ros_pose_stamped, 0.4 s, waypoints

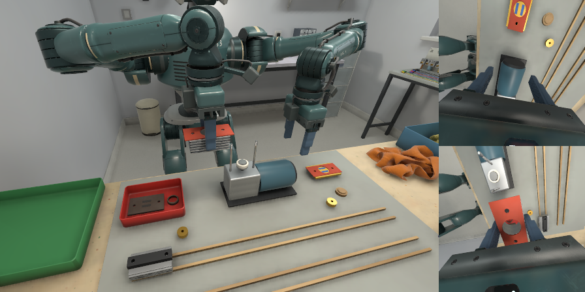R 483 -40 1039, -1 1 -100, 100 0 -1, 49. L 442 213 963, 0 1 -100, 100 1 0, 77. Base. Camera 869 -106 1279, -81 19 -56, 23 97 0
right_pose: {position: {x: 0.4827, y: -0.0398, z: 1.0386}, orientation: {x: -0.707, y: -0.707, z: -0.002, w: 0.008}}
right_gripper: {position: 0.0495}
left_pose: {position: {x: 0.4425, y: 0.2131, z: 0.9632}, orientation: {x: -0.705, y: -0.709, z: -0.004, w: 0.001}}
left_gripper: {position: 0.0765}
base: {forward: 0.0000, left: 0.0000, turn_left: 0.000}

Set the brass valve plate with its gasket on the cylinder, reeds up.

right_pose: {position: {x: 0.4534, y: 0.0308, z: 1.0382}, orientation: {x: -0.707, y: -0.707, z: -0.003, w: 0.009}}
right_gripper: {position: 0.0339}
left_pose: {position: {x: 0.4358, y: 0.3127, z: 0.8934}, orientation: {x: -0.705, y: -0.709, z: -0.003, w: 0.005}}
base: {forward: -0.0001, left: 0.0000, turn_left: 0.000}
